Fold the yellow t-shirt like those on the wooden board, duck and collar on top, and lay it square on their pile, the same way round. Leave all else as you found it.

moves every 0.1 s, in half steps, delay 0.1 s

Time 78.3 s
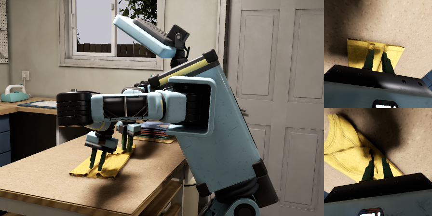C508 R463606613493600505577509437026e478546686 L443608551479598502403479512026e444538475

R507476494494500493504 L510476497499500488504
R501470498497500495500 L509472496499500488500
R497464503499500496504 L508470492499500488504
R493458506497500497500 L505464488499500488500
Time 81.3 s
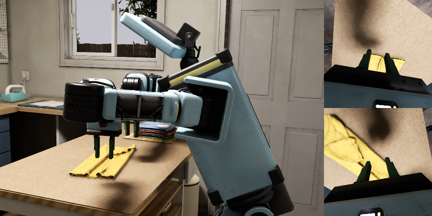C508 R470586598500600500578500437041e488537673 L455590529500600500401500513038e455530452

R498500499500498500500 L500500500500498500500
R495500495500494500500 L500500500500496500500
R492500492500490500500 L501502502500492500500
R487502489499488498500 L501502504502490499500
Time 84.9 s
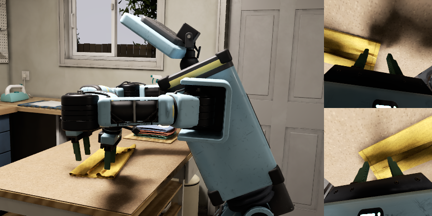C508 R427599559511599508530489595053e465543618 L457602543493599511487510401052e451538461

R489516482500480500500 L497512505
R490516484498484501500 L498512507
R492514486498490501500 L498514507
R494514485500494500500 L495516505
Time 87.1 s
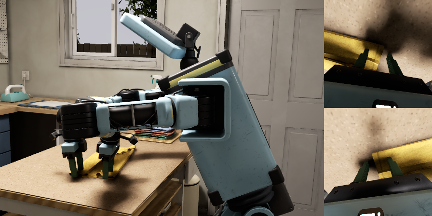C508 R424611550510599509512489599053e466550605 L455612545493599511487510401052e450544463

R499510502 L499510498e500498500
R501508502 L499508498
L500504500
L500504500500498500503
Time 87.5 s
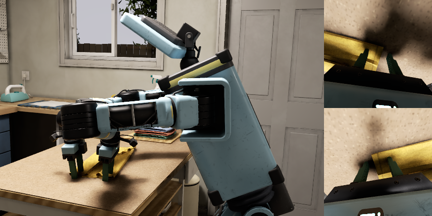C508 R424613551509599509512490599053e467551605 L455614545492599512487511401052e450544463

R501504502 L500504500500498500503
hold
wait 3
R499504504501500498497 L500504500499500498495
R500504506501500498493 L501504502499500498491
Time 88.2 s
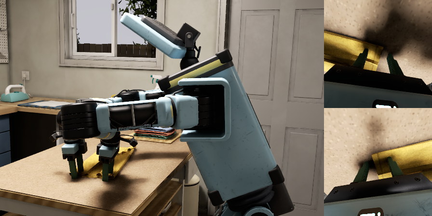C508 R424613551509599509512490599053e467551606 L455614545492599511488510401055e450544464

R500504508 L502504506502500499500
R500504508502500499495 L502504506502500499496
R500504508 L502504508
R501504510502500499496 L500504508502500499495
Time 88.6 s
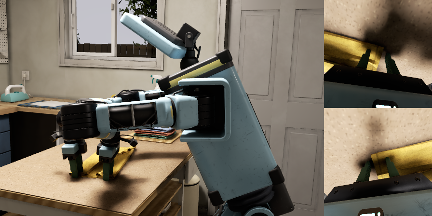C508 R424613551510599509512490599042e466551606 L455614545493599511488510401043e450545464

R501504510 L501504510
R500504508502502499496e502494506 L501504510502500499496
R500504508 L501504510
R501504510502500499494 L500504508502500499496
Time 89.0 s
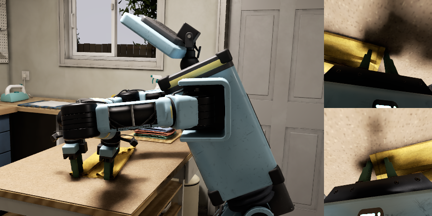C508 R424613552510599509512490599035e466550607 L455614547493599511488510401034e450545465

L500504508
R500504508500500500496 L500504508501500502494
R500504508 L500504508
R500502508500500500496 L500502506502500499496
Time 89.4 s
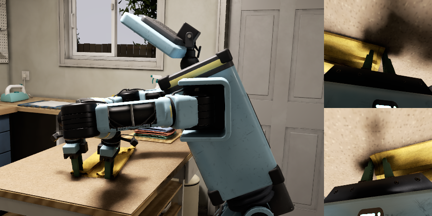C508 R424613553510599509512490599025e466550609 L456614548493599511488510401025e449545467

R502502506 L500502506
R501504504500500500496 L499504504500500500496
R502504506 L499504504
R501504504499500498496 L501504504500500500496
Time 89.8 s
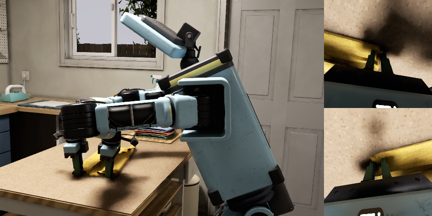C508 R425613555509599509512490599017e466550610 L456614549493599512488511401017e449545468

R500504506 L501504504
R501504504500500500493 L499504504500500500493
R502504506500500500493 L500504506500500500493
R502506506 L502506506
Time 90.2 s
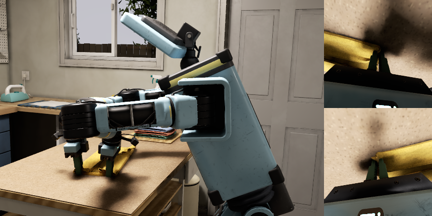C508 R425613556510599509512489599006e466550611 L456614550493599512488511401005e449545468

hold
hold
hold
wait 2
R501502504 L501502502498500499500
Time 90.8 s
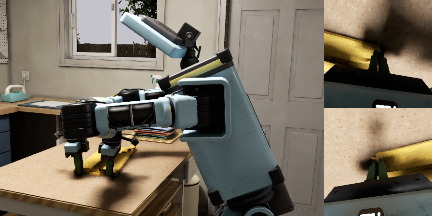C508 R425613556510599509512490599006e466550612 L456614551492599512488511401005e449545469

R499498504 L501498502
R499492504498500501500 L501492504498500501500
R501484504496500501500 L501484504498500501500
R501478504 L501478504496500499500
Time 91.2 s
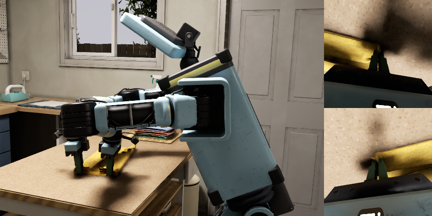C508 R425612557509599508512491599006e466550613 L456612551492599510488510401005e448545470

R501476504496500499500 L501476504496500499500
R501476504 L501476504496500501500
R499478504496500501500 L499478504494500502500
R500478506494500502500 L502478506494500500500
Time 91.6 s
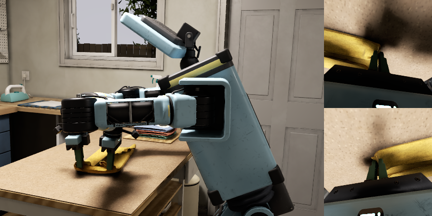C508 R425607558510599505512494599006e466548616 L456607552492599507488506401005e448542472

R501478510492500500500 L502478508494500500500
R503474512492500500500 L501476512492500502500
R502472514492500500500e502484532 L500472515490500503500e495472534
R502472516490500501500 L502470516490500501500
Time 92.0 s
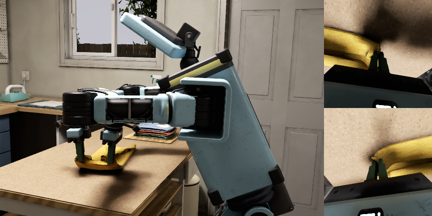C508 R425601560509600499512499599006e466546622 L456602554491600502488500401005e447538477

R502470516488500501500 L505470517490500501500
R502470516488500501500 L503472518488500501500
R501472518490500501500 L503472518488500501500
R501474518490500501500 L503472518490500501500
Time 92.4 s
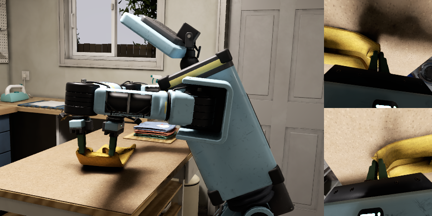C508 R426594564508599491512508599006e467544630 L457595558490599493488492401005e446532486

R502476516490500501500 L502474516490500501500
R502478514492500502500 L502478514492500500500
R501482512492500502500 L503484512494500502500
R502488506494500500500 L502488508494500502500
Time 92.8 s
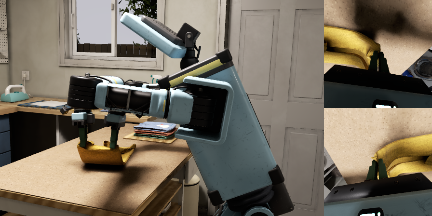C508 R426589567507599484512515598006e468543636 L457590561490599486488485402005e446528493

R501494504 L501492504
R501498502
L498500501
hold
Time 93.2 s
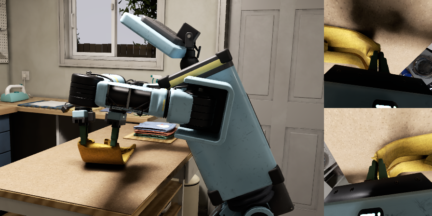C508 R426588568507598482512517598006e469543639 L457589562489598484488483402005e447527496

L500500500
hold
B500497500
B500493500
R501500502498500501500 B501489500
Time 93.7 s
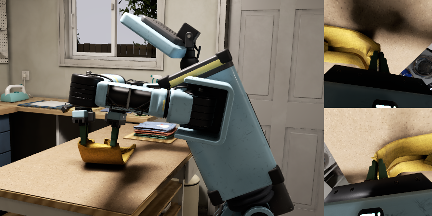C508 R426588568507598482512517598006e469543639 L457589563489598484488483402005e447527496

B501485500
R499500502 B501481500
B500476501
B500473501
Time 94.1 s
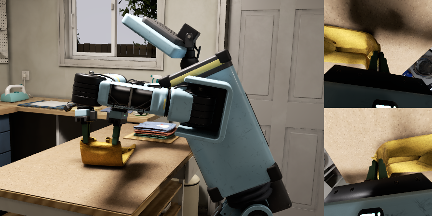C508 R427588576507598482512517598006e470543645 L458589570489598484488483402005e447527502

B501470500
B501468500
B501466501
B501465501
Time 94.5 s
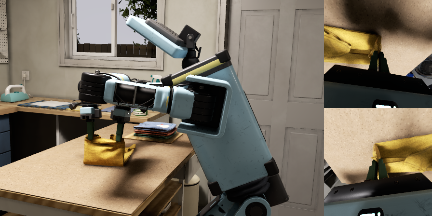C508 R429588589507598482512518598006e471543658 L460589584489598484488483402005e449527515

B501464500
B501463500
B502463500
B502464501
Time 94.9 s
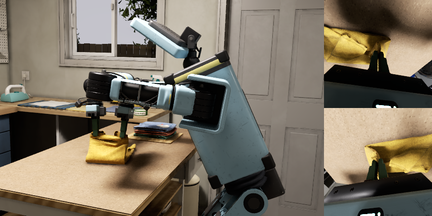C508 R431588605507598482511518598006e473543674 L462589599489598484488483402005e451527531

B501465501
B501467500
B501469500
B501473500
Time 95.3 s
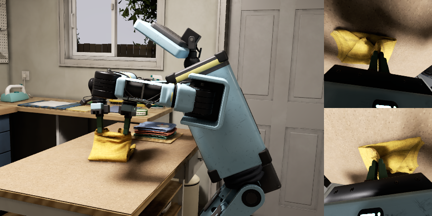C508 R433588620507598482511518598006e475543689 L463589615489598484488483402005e453527546

B501476501
B500479501
B500483500
B500488500
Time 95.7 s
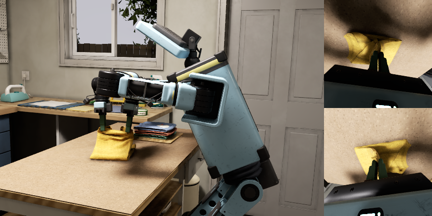C508 R434588630507598482511518598006e476543700 L465589625490598484488483402005e454527557

B501492500
hold
hold
hold
